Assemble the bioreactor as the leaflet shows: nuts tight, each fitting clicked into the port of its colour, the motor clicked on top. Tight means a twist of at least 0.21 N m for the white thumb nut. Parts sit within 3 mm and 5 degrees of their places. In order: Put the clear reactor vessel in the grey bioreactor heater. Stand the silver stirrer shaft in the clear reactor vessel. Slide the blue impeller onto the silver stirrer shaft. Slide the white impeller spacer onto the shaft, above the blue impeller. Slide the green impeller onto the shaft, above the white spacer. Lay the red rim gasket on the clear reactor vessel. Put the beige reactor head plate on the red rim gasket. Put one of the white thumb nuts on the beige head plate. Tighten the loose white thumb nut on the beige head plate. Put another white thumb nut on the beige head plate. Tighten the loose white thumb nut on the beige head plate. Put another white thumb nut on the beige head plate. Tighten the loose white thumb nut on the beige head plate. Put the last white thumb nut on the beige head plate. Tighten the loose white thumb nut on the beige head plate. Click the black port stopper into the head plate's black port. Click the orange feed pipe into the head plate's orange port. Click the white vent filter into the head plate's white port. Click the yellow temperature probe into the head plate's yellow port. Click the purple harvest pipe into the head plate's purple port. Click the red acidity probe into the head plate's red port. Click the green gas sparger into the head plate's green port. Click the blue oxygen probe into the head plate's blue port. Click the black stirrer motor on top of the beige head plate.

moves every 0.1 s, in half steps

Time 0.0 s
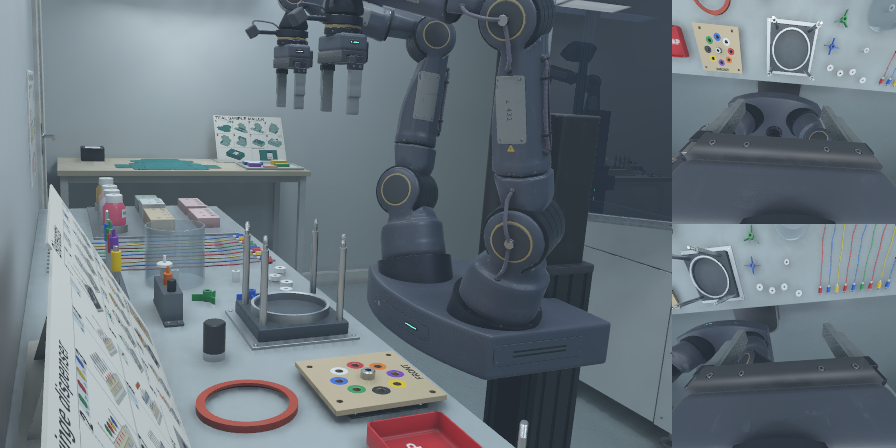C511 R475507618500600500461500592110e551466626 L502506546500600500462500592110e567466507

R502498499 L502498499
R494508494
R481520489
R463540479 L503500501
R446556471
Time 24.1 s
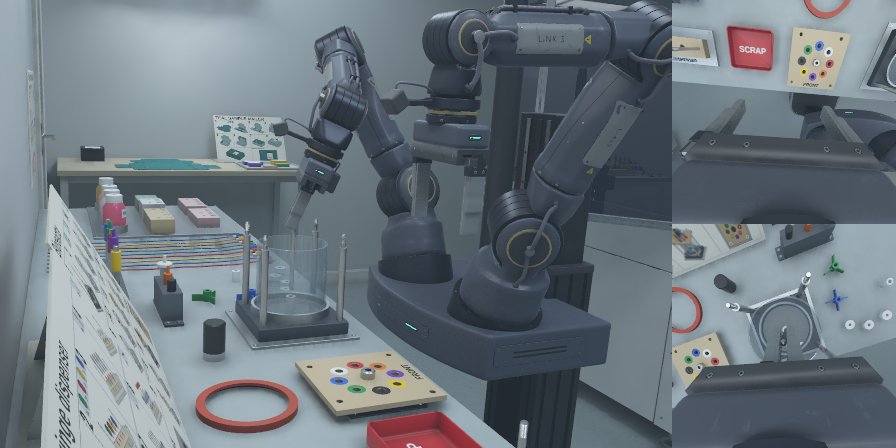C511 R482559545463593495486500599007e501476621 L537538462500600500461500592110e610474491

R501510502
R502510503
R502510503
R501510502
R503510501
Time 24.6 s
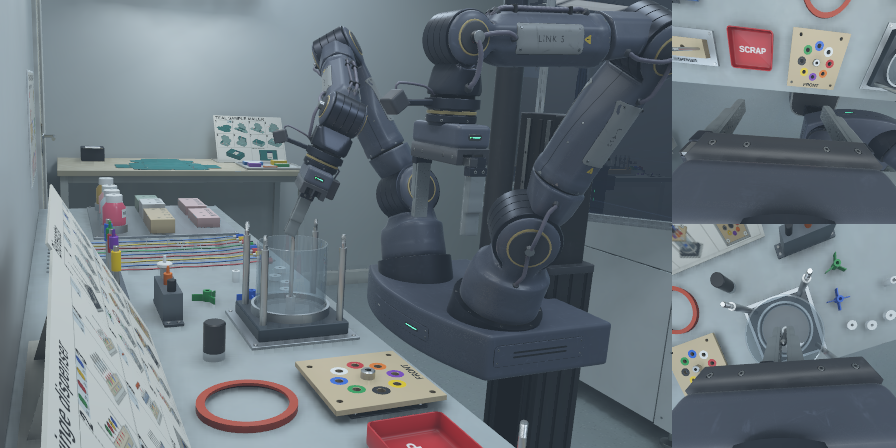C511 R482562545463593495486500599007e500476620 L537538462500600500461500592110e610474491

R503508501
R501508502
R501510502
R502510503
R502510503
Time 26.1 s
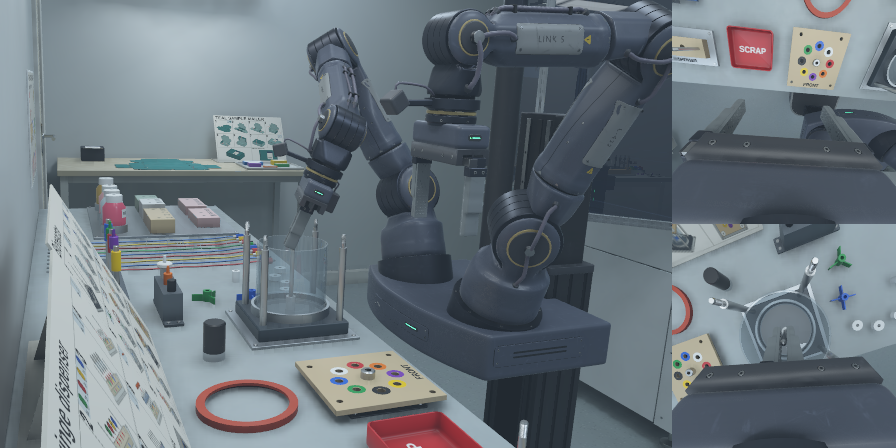C511 R482567545463593495486500599007e497478617 L537538462500600500461500592110e610474491

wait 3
R502500503500500500517
hold
hold
R501498502
hold
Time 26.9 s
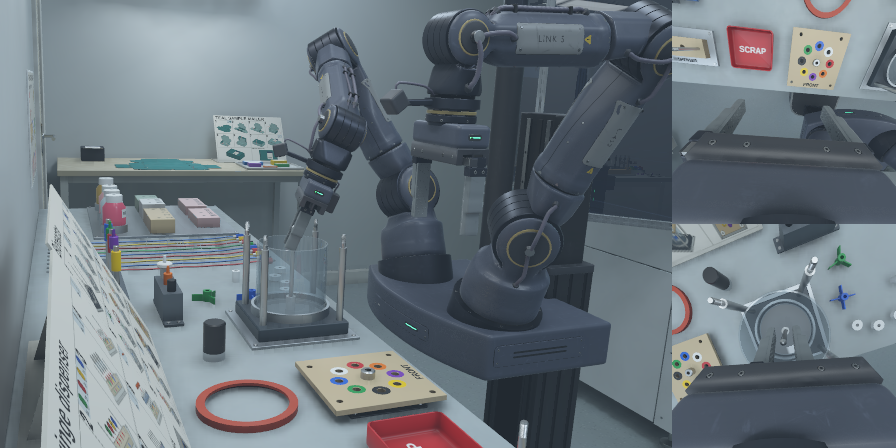C511 R482568545463593495486500599024e497478617 L537538462500600500461500592110e610474491

hold
hold
hold
hold
hold
hold
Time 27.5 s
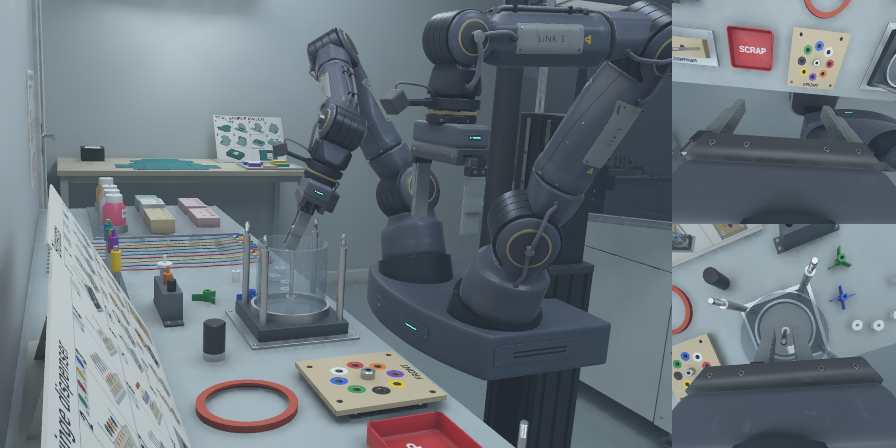C511 R482567545463593495486500599024e497478617 L537538462500600500461500592110e610474491

R501480502500500500510
R501460502
R502444503
R500436504
R492440517499498498500
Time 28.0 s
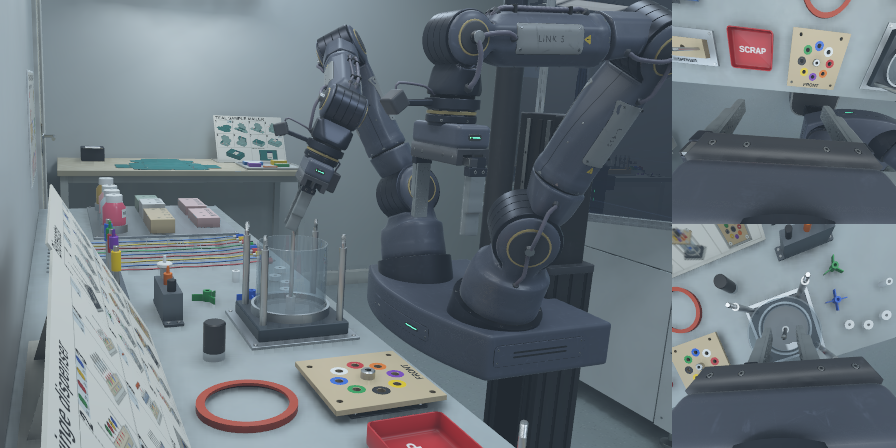C511 R482556545463593495486500599034e503475622 L537538462500600500461500592110e610474491

R481454534501496494500
R466472558502494489500
R454490577503490486500
R451510586502488485500
R453528582503488482500
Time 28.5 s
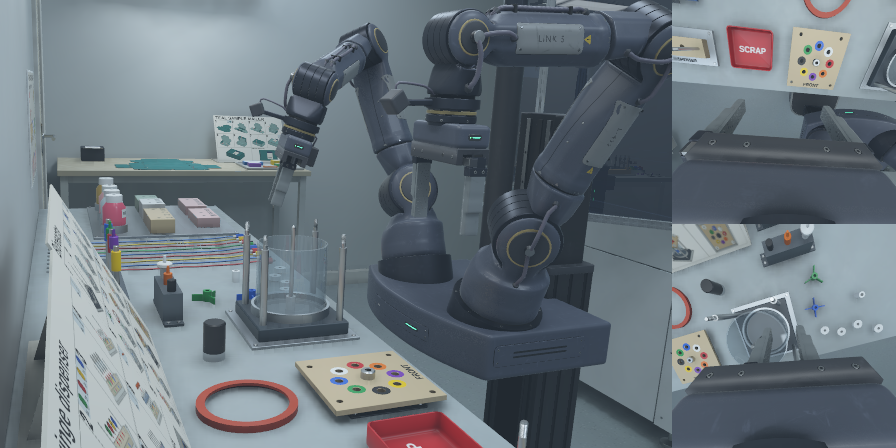C511 R473551561473596494479500598034e515472634 L537538462500600500461500592110e610474491

R458552572505488482500e491510520
R467572559505488482500
R475588547505488482500
R482594538506488484500
R486594530506488487500
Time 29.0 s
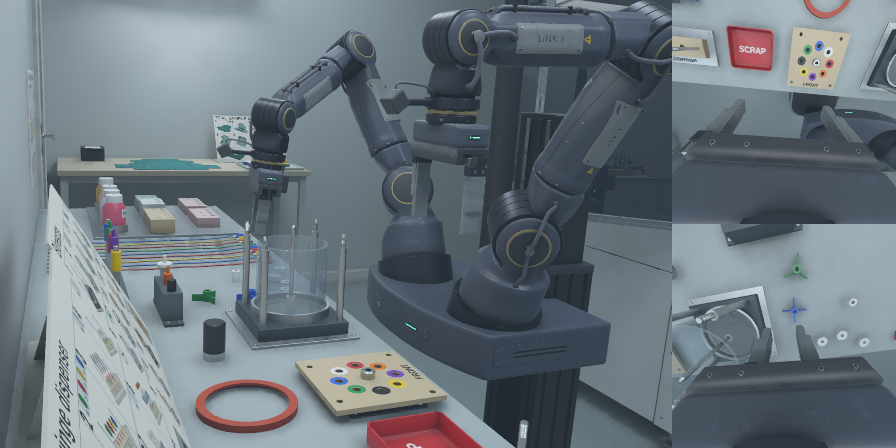C511 R464568575489599496469501595034e506478638 L537538462500600500461500592110e610474491

R490596528504490488500
R492592524505492490500e430548502
R495582518505494492500
R497562509
R500538504500498500500
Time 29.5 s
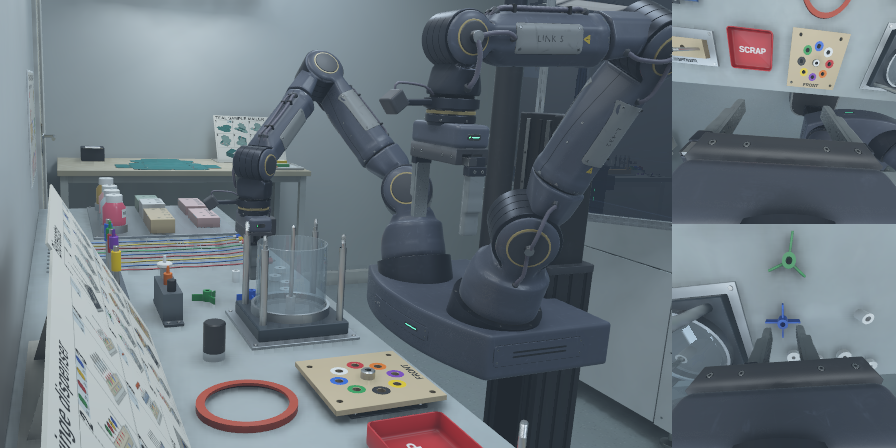C511 R461594581500600500462500592034e489489638 L537538462500600500461500592110e610474491

R503514501
R503502501500500500500
hold
hold
R502510499
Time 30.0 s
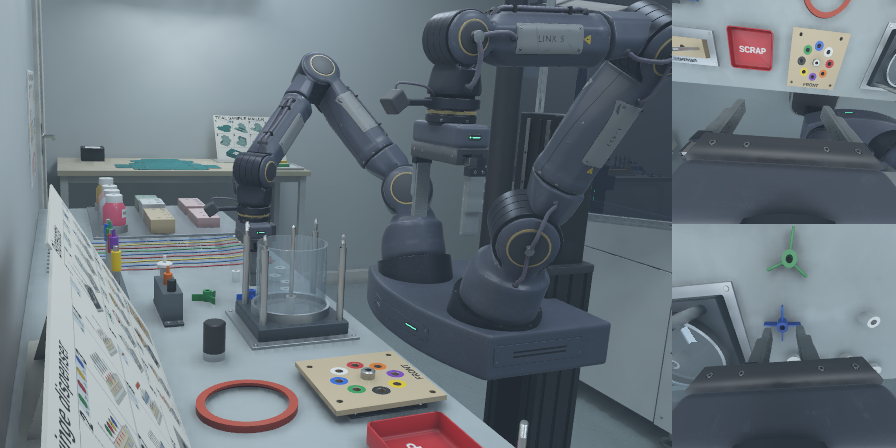C511 R461596581500600500461500592034e488490637 L537538462500600500461500592110e610474491

R503520498
R503524498
R502520499
R501510502
hold
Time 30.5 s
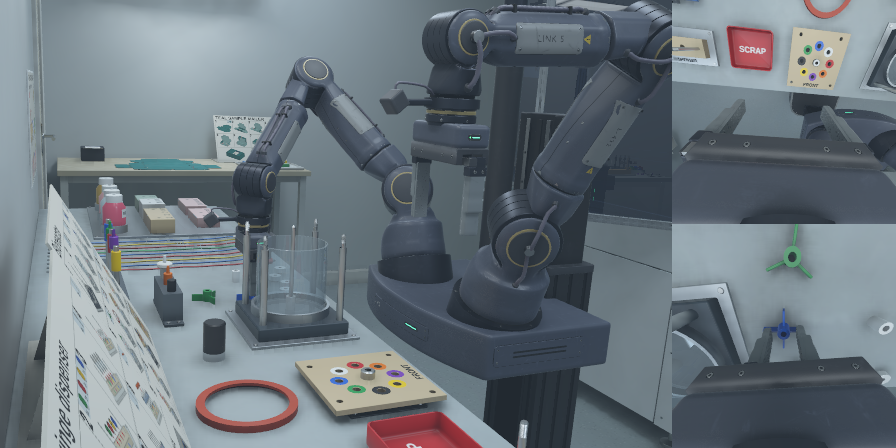C511 R461601581500600500461500592034e485492636 L537538462500600500461500592110e610474491

hold
hold
R503500501500500500466
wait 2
R500498500
hold
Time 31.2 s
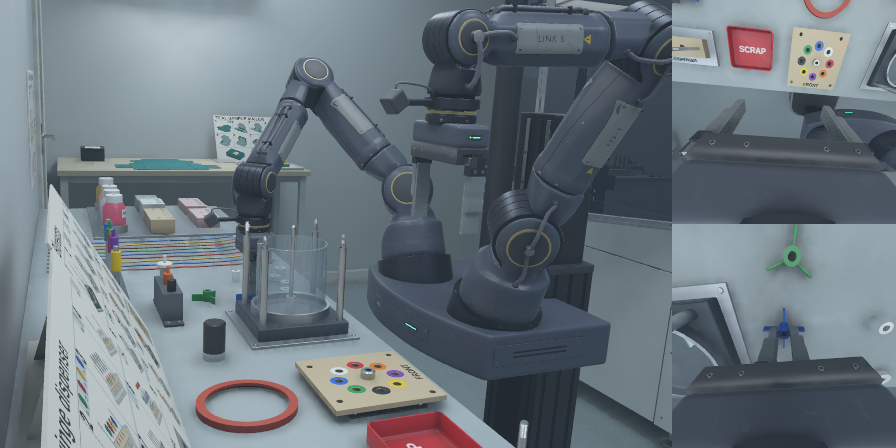C511 R461601581500600500461500592017e485492636 L537538462500600500461500592110e610474491

hold
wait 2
R503478501
R503452501
R503422501
R502402499500498500500e555462515
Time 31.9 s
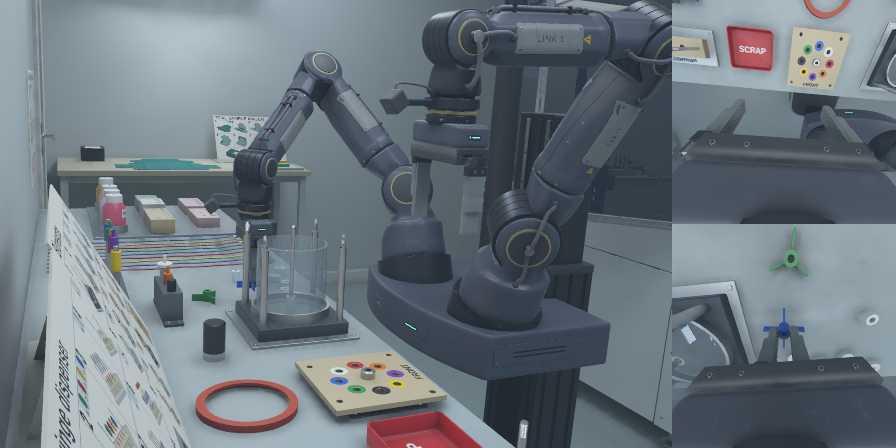C511 R462592581500600500461500592017e491487637 L537538462500600500461500592110e610474491

R505390497500496500500e558462513
R509388492e556464507
R512390485499496498500
R515392479
R521398470502496499500
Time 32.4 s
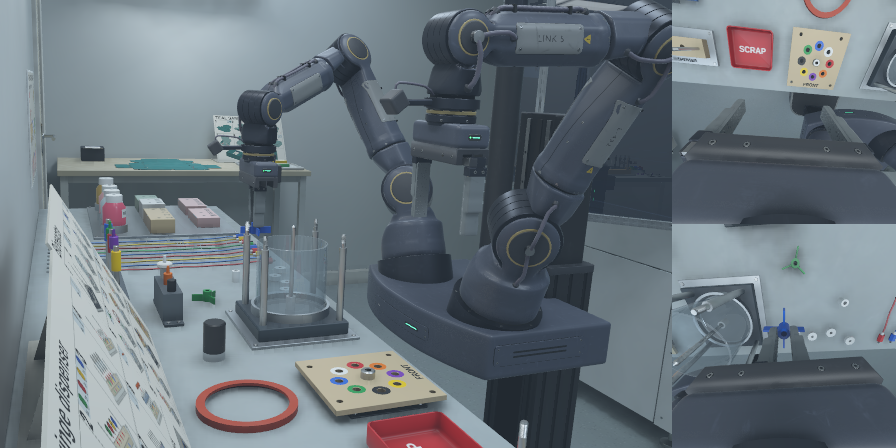C511 R464562577500600499459501591017e506478639 L537538462500600500461500592110e610474491

R528404458502496499500
R539426442500496500500
R547448429500496500500
R556474417500496500500
R559496410e449514454
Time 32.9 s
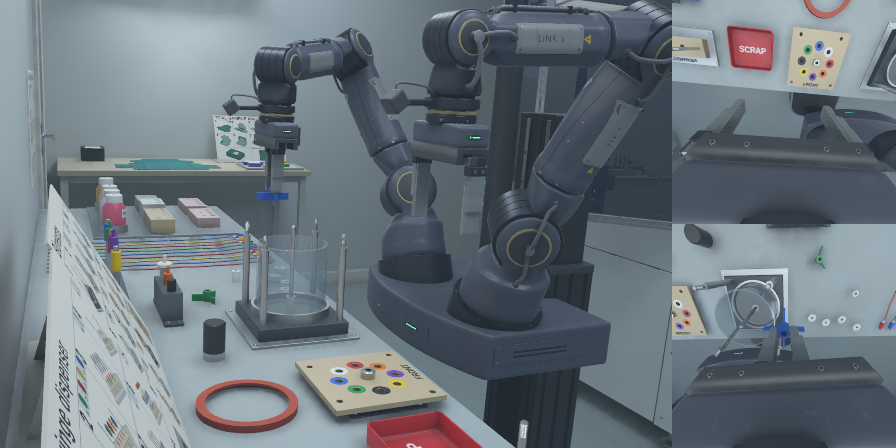C511 R474545561500600500455500589017e505476632 L537538462500600500461500592110e610474491

R553514416500498500500
R544522431
R528526458497498499500
R514526484
R506516498
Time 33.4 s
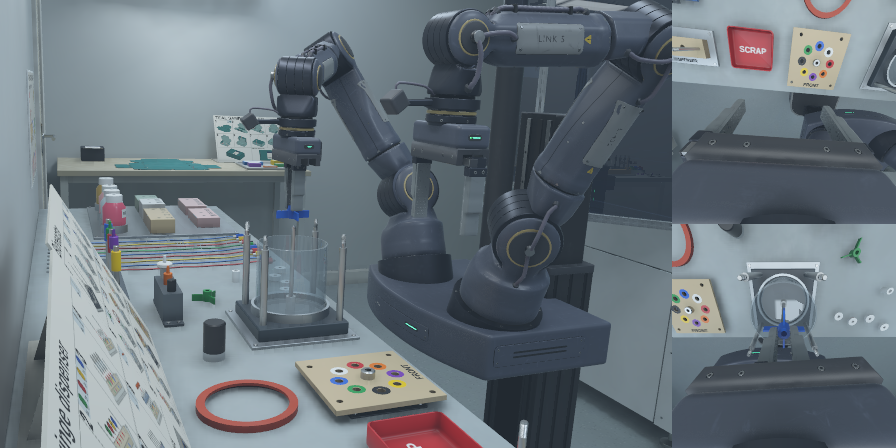C511 R484551545500600500454500589017e495479622 L537538462500600500461500592110e610474491

R501504502
hold
hold
hold
R504502502
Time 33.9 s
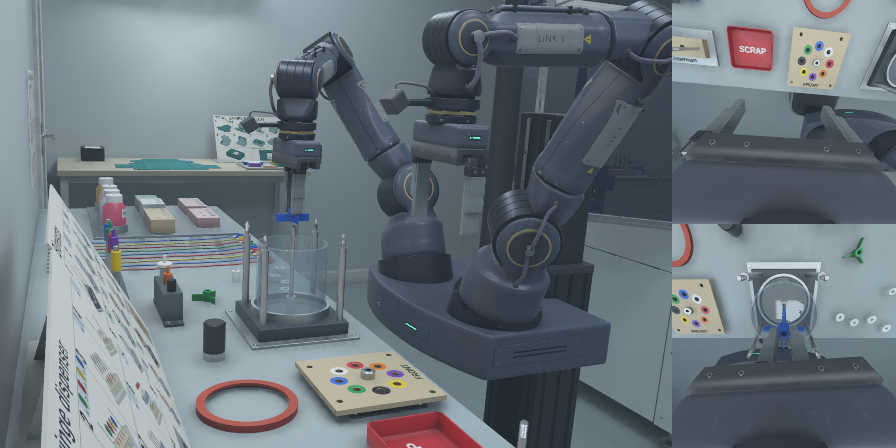C511 R484552545500600500454501589017e495480622 L537538462500600500461500592110e610474491

R505506504
R505508504
R502506503
R501508502
R501508502
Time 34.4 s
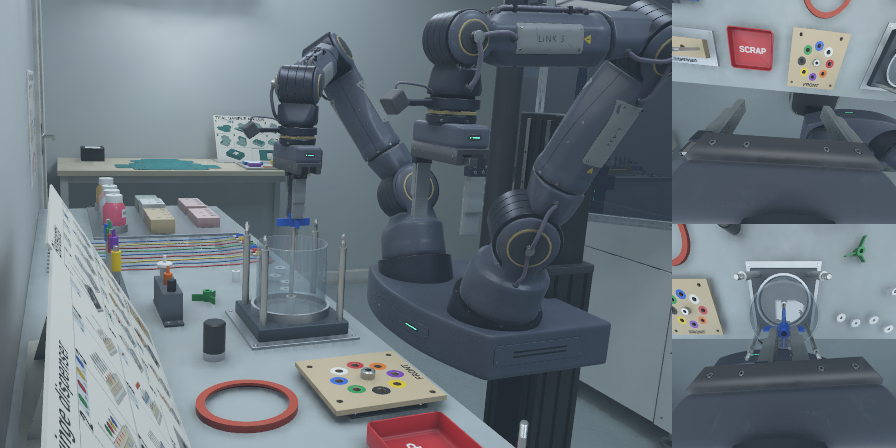C511 R484554545500600500454500589017e495480622 L537538462500600500461500592110e610474491

R503506501
R503504501
hold
R502500503
hold
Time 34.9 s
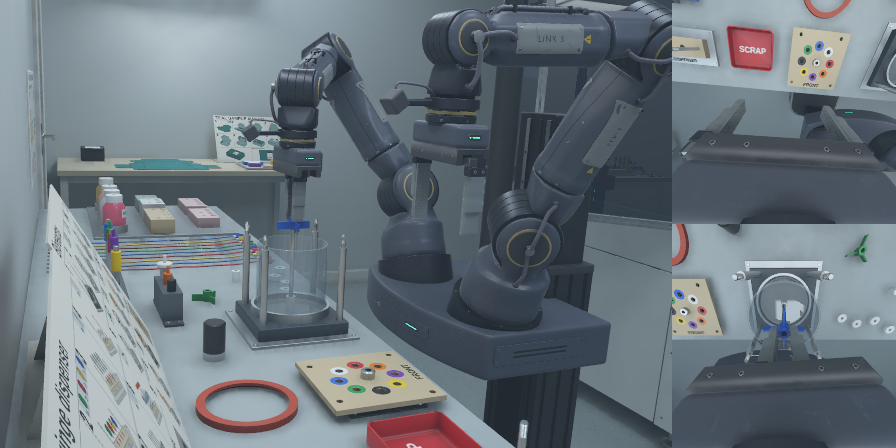C511 R484555545500600500454500589017e494480622 L537538462500600500461500592110e610474491

hold
R501518502
R501538502
R501554502e477516491
R501560502e474518488
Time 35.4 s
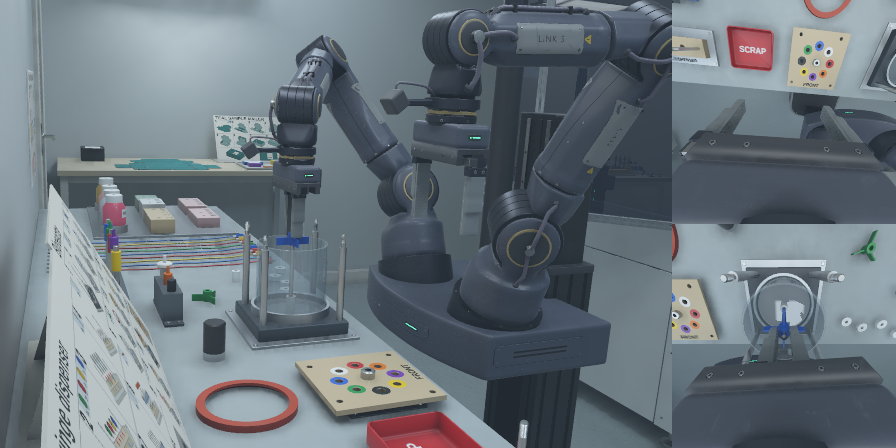C511 R484564545500600500454500589017e492482620 L537538462500600500461500592110e610474491

R501562502e474518486
R503560501e476518485
R502550503
R502534503
R501518502
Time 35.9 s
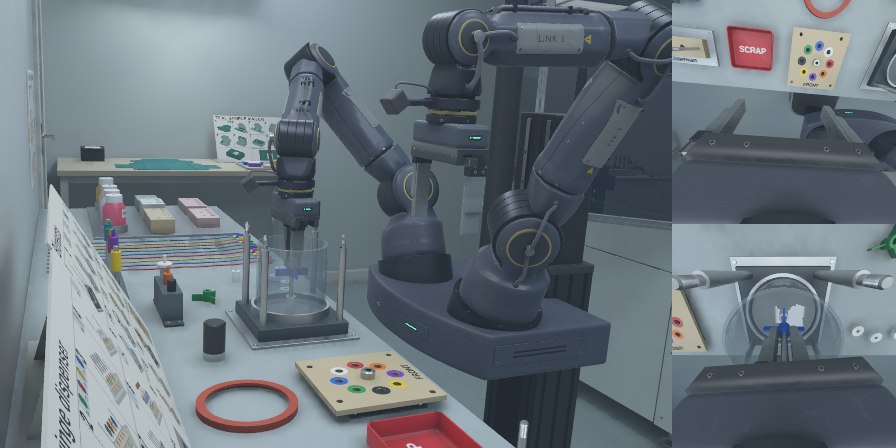C511 R484578545500600500454500589017e486486617 L537538462500600500461500592110e610474491

hold
R501498502
hold
hold
R501498502500500500515
R501498502500500500513
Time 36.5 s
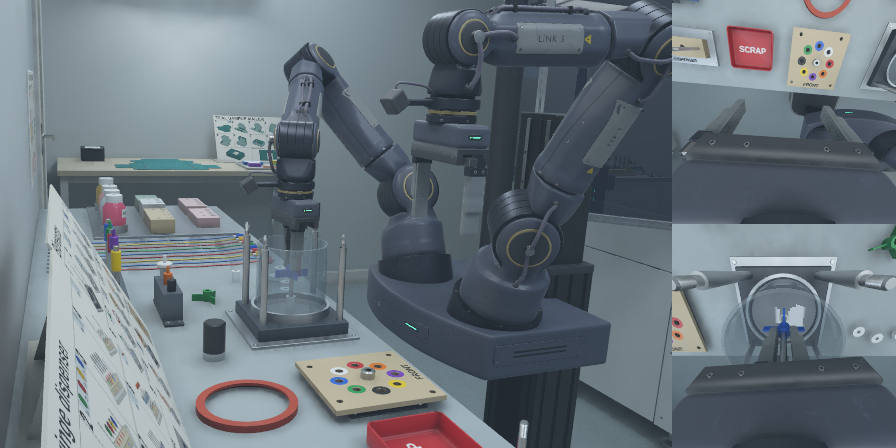C511 R484578545500600500454500589017e486486617 L537538462500600500461500592110e610474491

hold
hold
hold
hold
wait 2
R501480502500500500504
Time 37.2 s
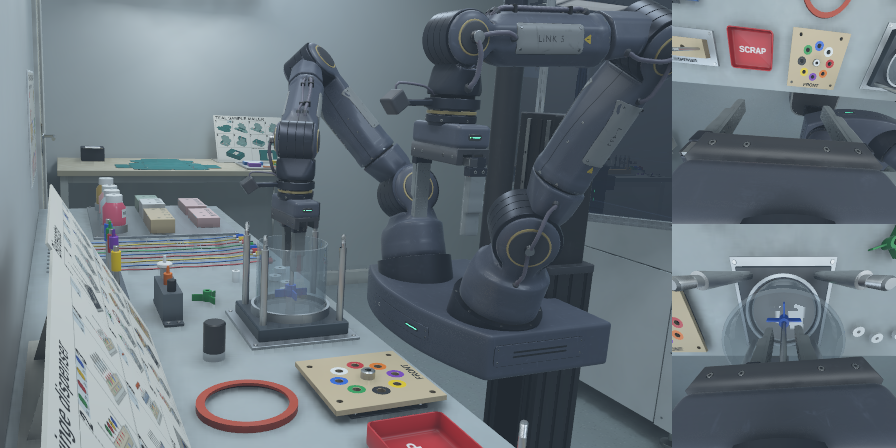C511 R484578545500600500454500589030e486486617 L537538462500600500461500592110e610474491

R501460502
R503442501
R503434501
R501428502
R500428504e521488515
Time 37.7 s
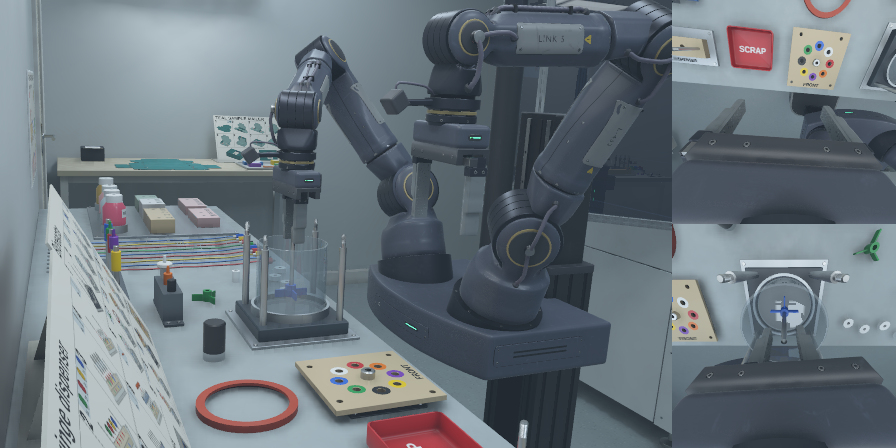C511 R484563545500600500454501589034e492481620 L537538462500600500461500592110e610474491

R497438509
R487454520
R468466542
R449476566
R438484580
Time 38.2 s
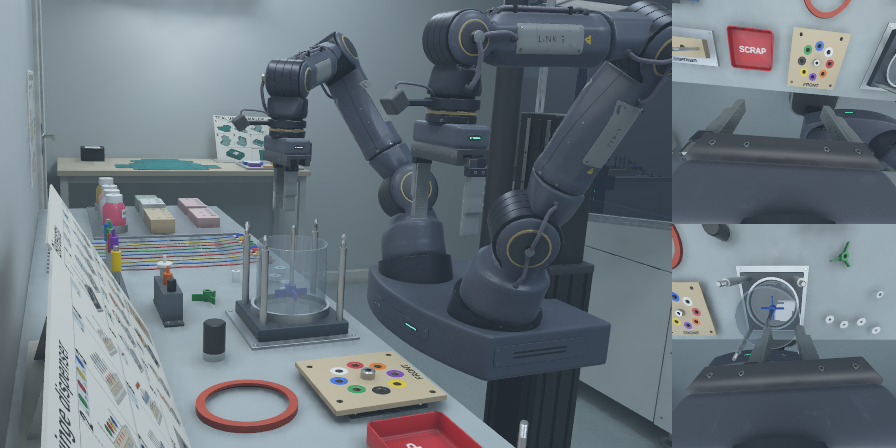C511 R477551554500600499454501589034e499479628 L537538462500600500461500592110e610474491

R436492582
R436498582501500502500e522498538
R438500580
R436500582
R436502582
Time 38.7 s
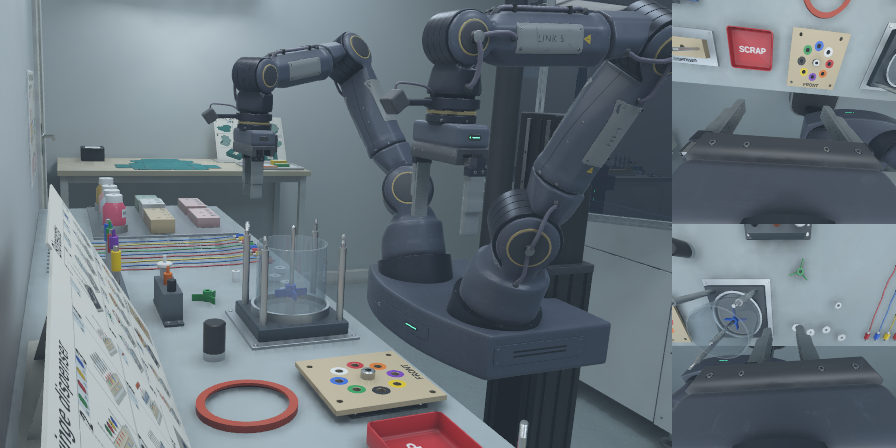C511 R459550576500600499454501589034e505478638 L537538462500600500461500592110e610474491

R434506583
R436508582
R436510582e488516522
R439512579
R443514574
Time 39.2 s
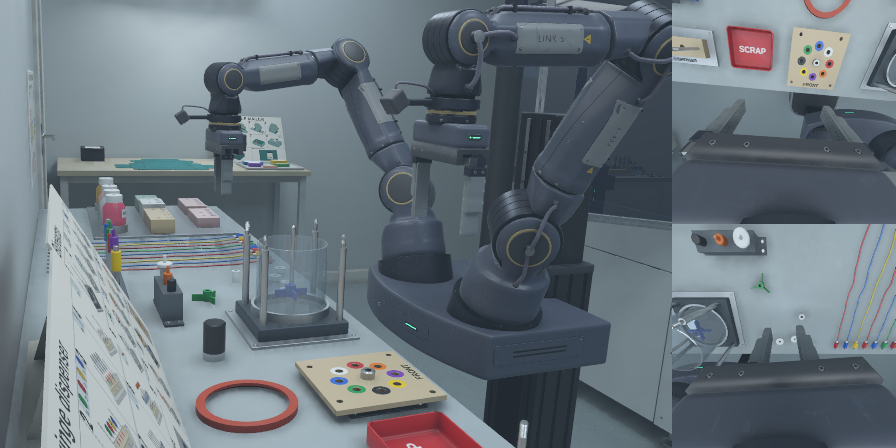C511 R441553598500600499454501589034e504481644 L537538462500600500461500592110e610474491

R449514566
R461510551
R479506530
R491502515
hold
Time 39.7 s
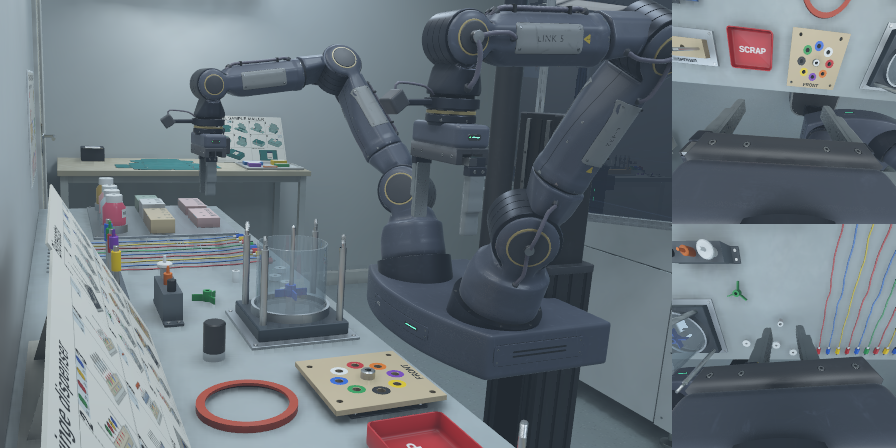C511 R432555609500600500454500589034e501484646 L537538462500600500461500592110e610474491

hold
hold
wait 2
R503498498
hold
hold
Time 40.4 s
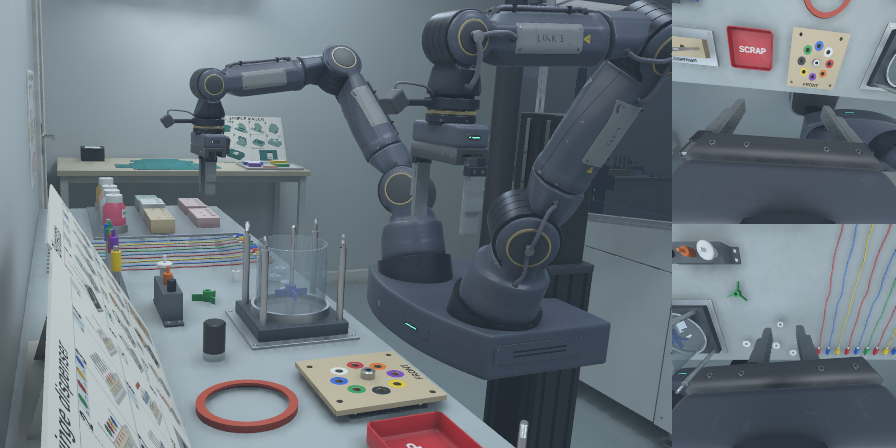C511 R432555609500600500454500589034e500484646 L537538462500600500461500592110e610474491

hold
B496501500
B484502501
B469504502
B462505502
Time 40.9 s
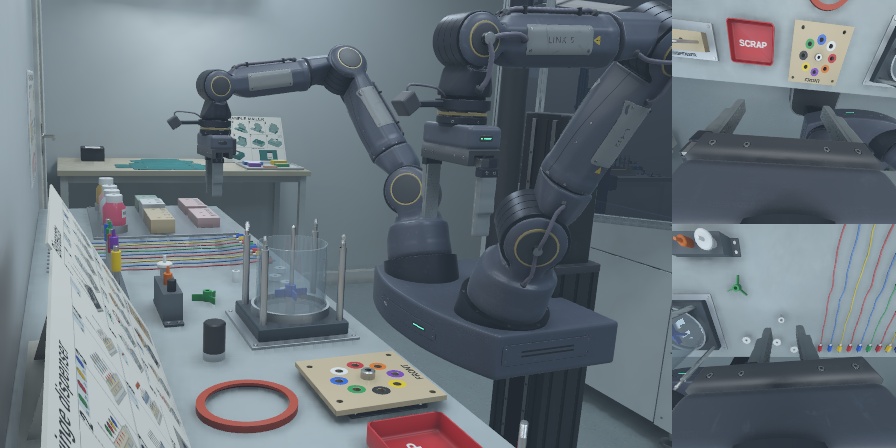C511 R438556610500600500453500589034e507484647 L544538463501600500461500592110e617474493

B465504502
B478502502
hold
hold
hold
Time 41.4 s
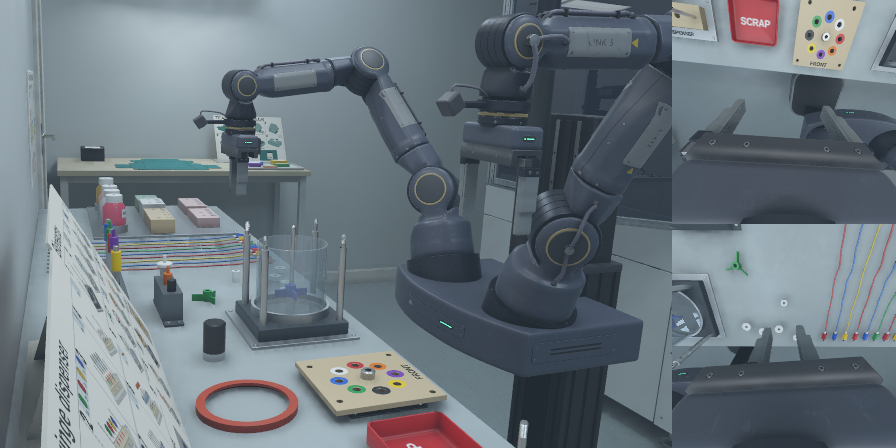C511 R448555612500600500453500588034e516484650 L554538466500600500460500592110e626474496

hold
hold
hold
hold
hold
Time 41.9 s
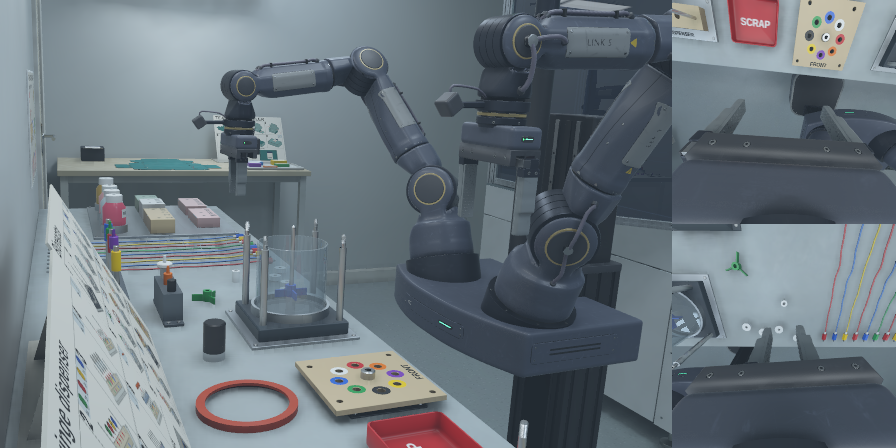C511 R448555612500600500453500588034e516484650 L554538466500600500460500592110e626474496

R503514501
R503532501
R503544501
R503546501
R503546501
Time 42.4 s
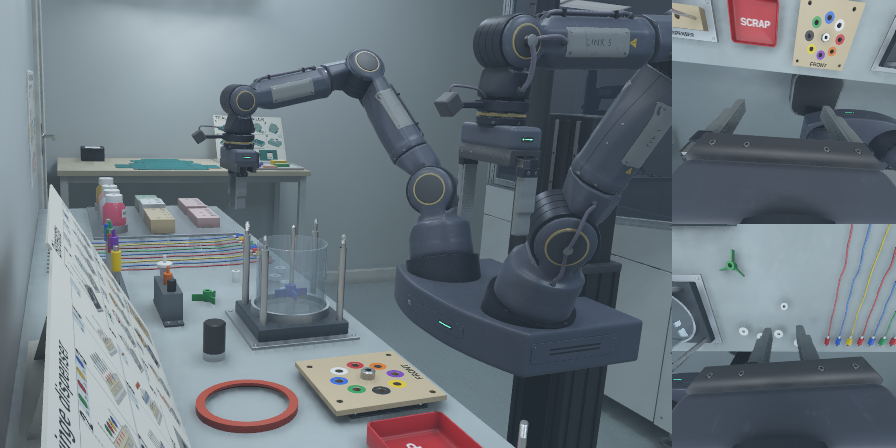C511 R448564612500600500453500588034e514486650 L554538466500600500460500592110e626474496

R503546501
R503548501
R503550501
R501548502
R503548501
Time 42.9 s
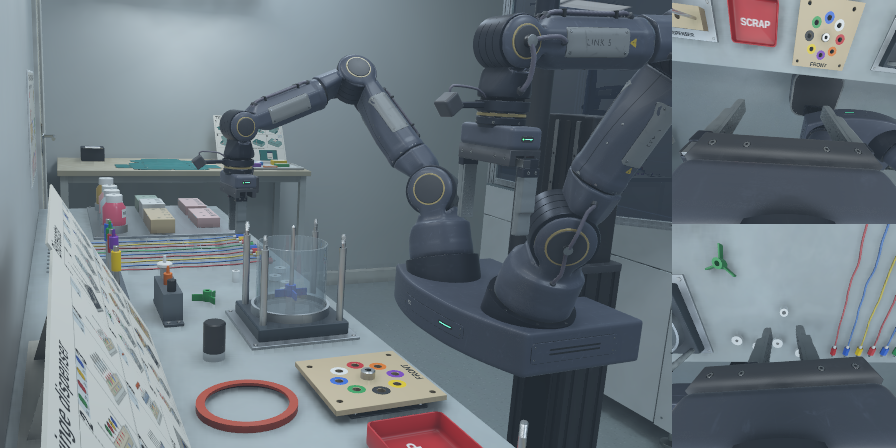C511 R448578612500600500453500588034e510490651 L554538466500600500460500592110e626474496

R503546501e481522507
R503546501e479522509
R503548501e480522506
R503548501
R503550501
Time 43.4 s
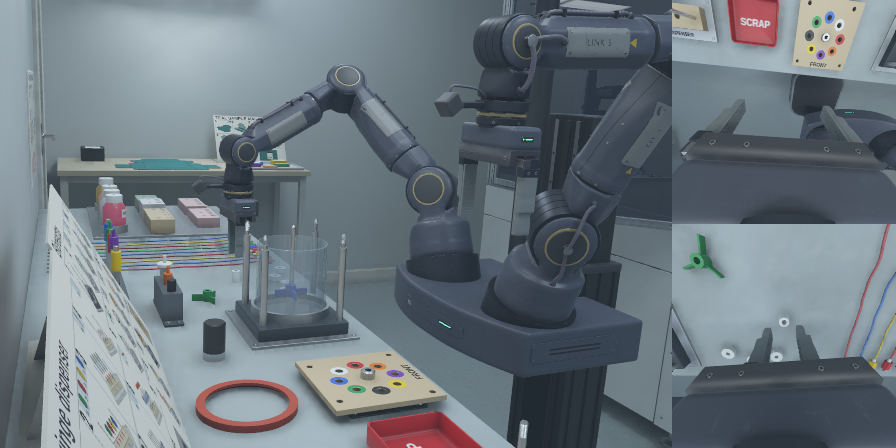C511 R448591612500600500453500588034e505495653 L554538466500600500460500592110e627474496

R500546500
R501540502
R503530501
R503518501
hold
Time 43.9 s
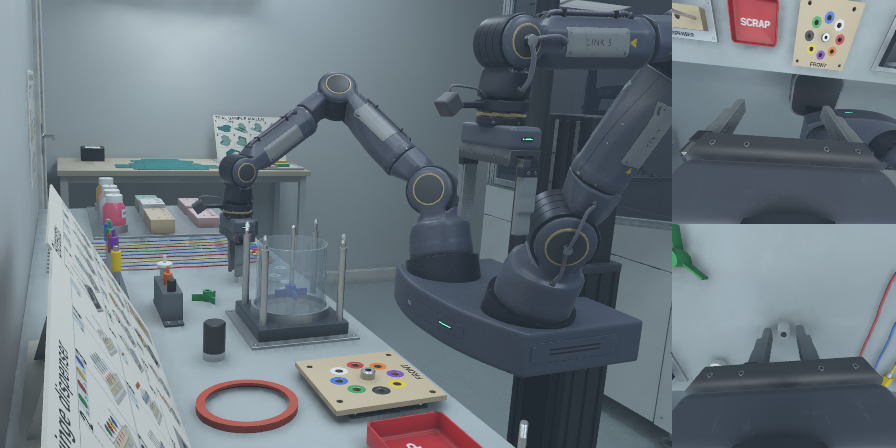C511 R448601613500600500453500588034e501499653 L554538466500600500460500592110e627474496

hold
hold
R502498499500500500466
hold
hold
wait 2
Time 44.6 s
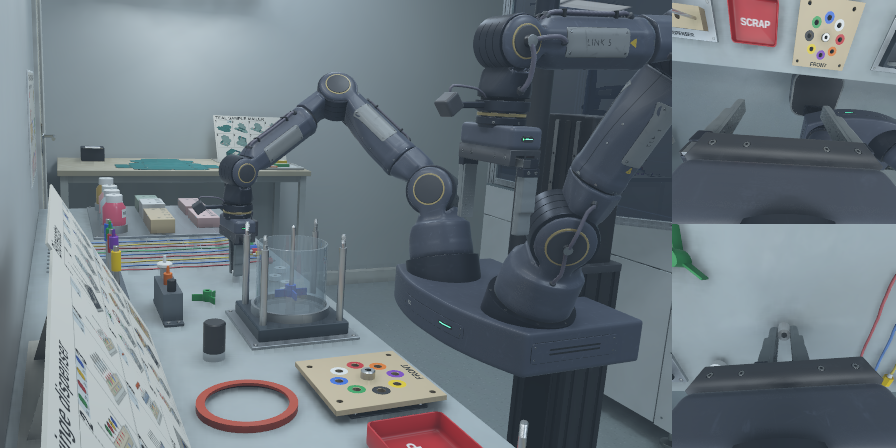C511 R448601612500600500453500588016e501500653 L554538466500600500460500592110e627474496

hold
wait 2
R503480501
R504458495
R515440476
R526428452
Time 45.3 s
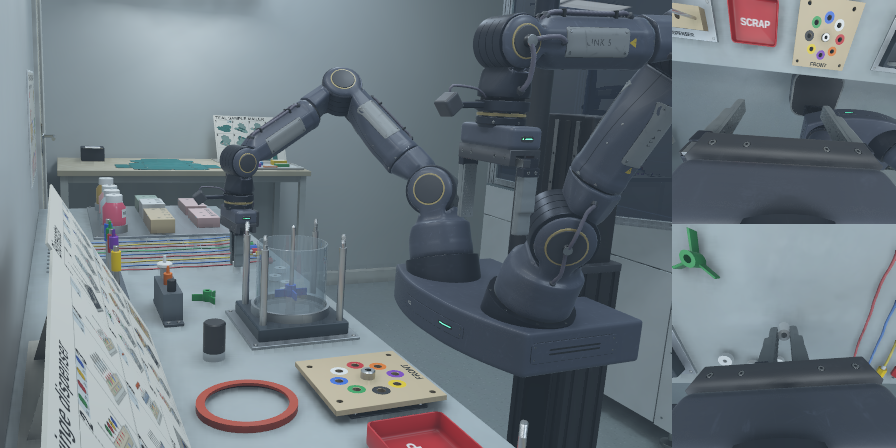C511 R450594610500600500453500588016e504495652 L554538466500600500460500592110e627474496

R534424435e522466479
R539430427e516472478
R544434424e513474472
R545436421
R544438420
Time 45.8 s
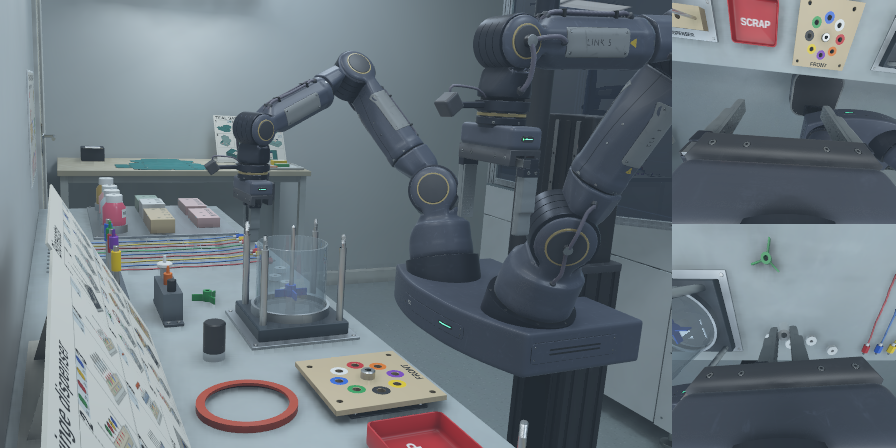C511 R460575590500600500453500588016e509487645 L554538466500600500460500592110e626474496

R544440420
R545440419
R546440416
R544444417e488496463
R546446416e483500459
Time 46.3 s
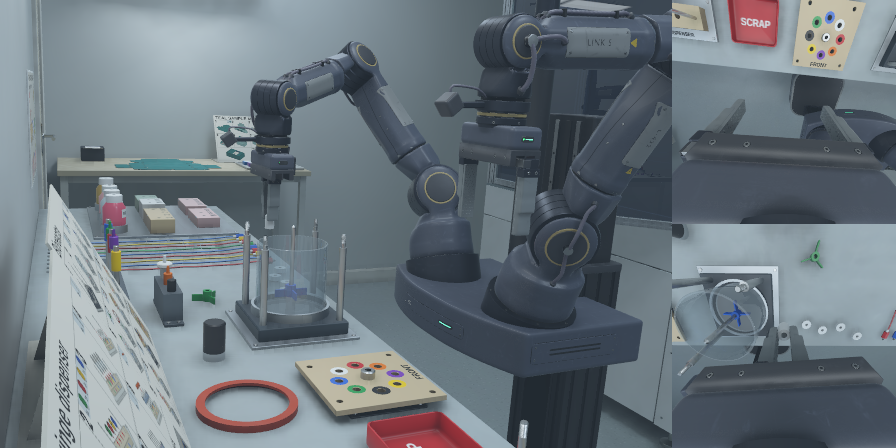C511 R472559568500600500453500588016e509483635 L554538466500600500460500592110e626474496

R546450416
R545452419
R541466426
R532484442
R521504465
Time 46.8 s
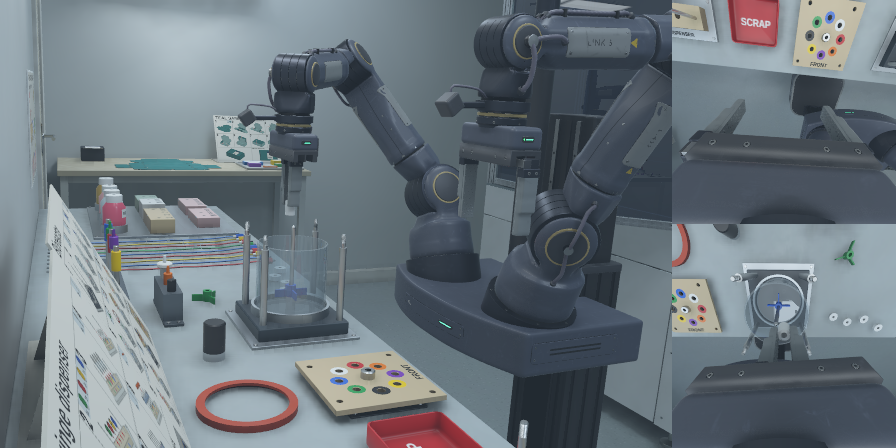C511 R483549547500600500453500588016e505483622 L554538466500600500460500592110e627474496

R510516486
R503514498
hold
hold
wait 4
R500500504
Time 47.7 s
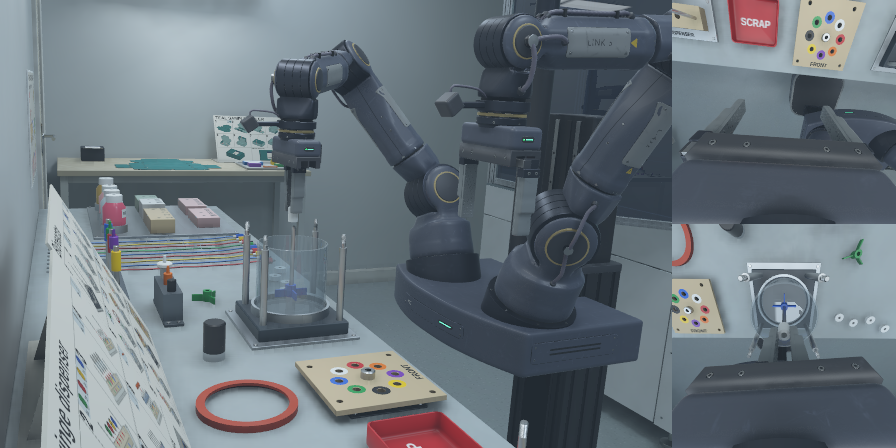C511 R484551545500600500453500588016e504484620 L554538466500600500460500592110e627474496

hold
R501498502500502500500
hold
hold
R504502502
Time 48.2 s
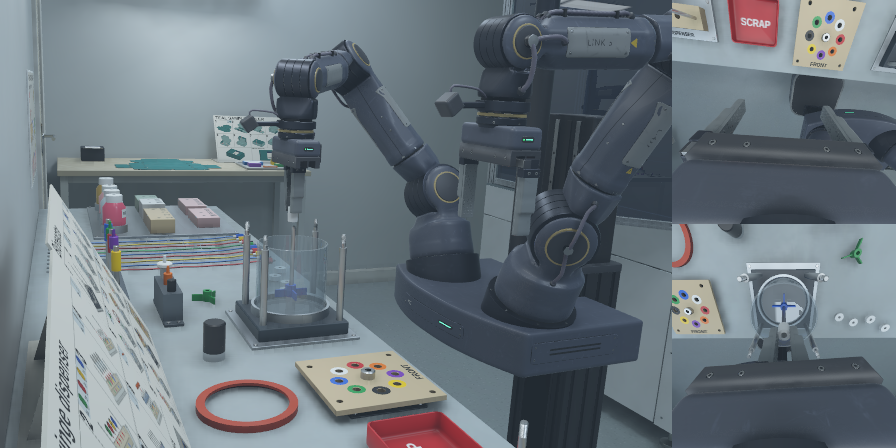C511 R484551545500600500454500589016e504484620 L554538466500600500460500592110e627474496

R505506504
R504508502
R501508502
R501508502
R502506503
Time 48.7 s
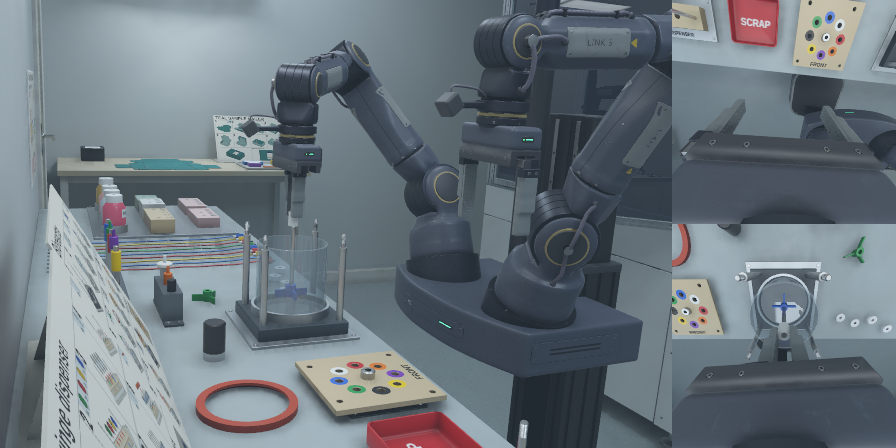C511 R484553545500600500454500589016e504484620 L554538466500600500460500592110e627474496

R502506503
R501506502
hold
hold
hold
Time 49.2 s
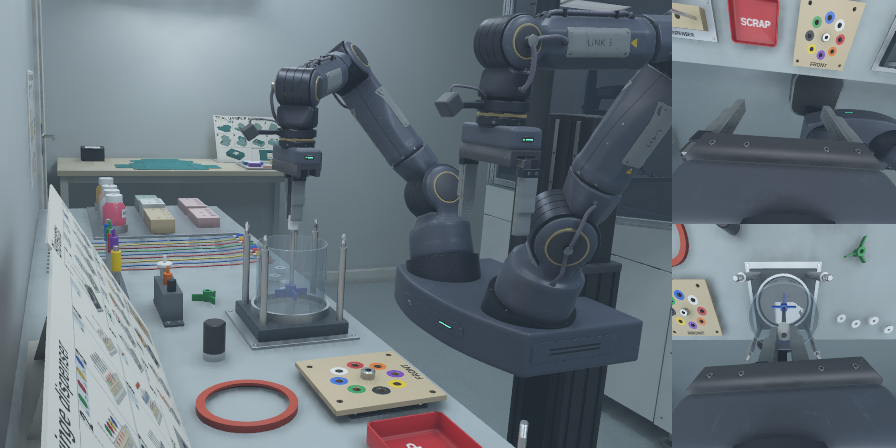C511 R484555545500600500454500589016e504484620 L554538466500600500460500592110e627474496

R501518502e488510500
R501538502
R502554503
R504560502
R503566501
